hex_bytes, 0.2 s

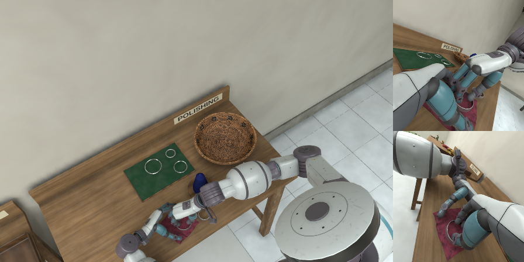R -113 1590 628, -6 100 -1, -100 -6 -4, 25, tips 22 36 152, 30 82 154, 6 80 154. L -139 1599 626, 84 53 8, 3 11 -99, 118, tips 24 8 152, 30 -130 153, 6 -131 155. Base. Camera 1619, -3 82 57, 100 4 0

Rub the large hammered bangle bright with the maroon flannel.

8468057F98008008004C7800800800800800800800800800800800800800800800062800800800800800800800800800800800800
